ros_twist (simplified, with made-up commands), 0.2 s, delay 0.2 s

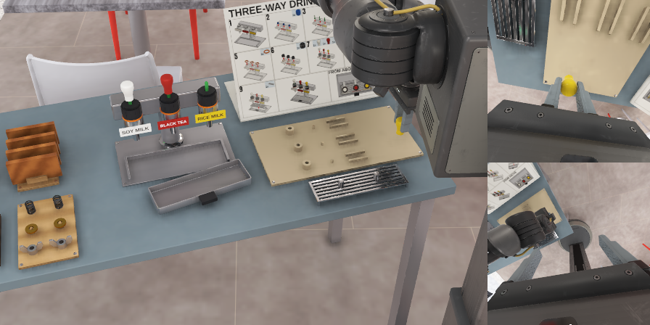R 457 -8 447, 0 0 -100, 0 -100 0, 110. L 475 101 64, 1 0 -100, 97 25 1, 27. Base. Camera -840 465 1131, 74 2 -67, 0 -100 -3

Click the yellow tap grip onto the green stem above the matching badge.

right_twist: {linear: {x: 0.000, y: 0.000, z: 0.000}, angular: {x: 0.00, y: 0.00, z: 0.00}}
right_gripper: {position: 0.110}
left_twist: {linear: {x: -0.015, y: 0.202, z: 0.097}, angular: {x: 0.00, y: 0.00, z: 0.00}}
left_gripper: {position: 0.001}
cmd_vel: {linear: {x: 0.000, y: 0.000}, angular: {z: 0.00}}
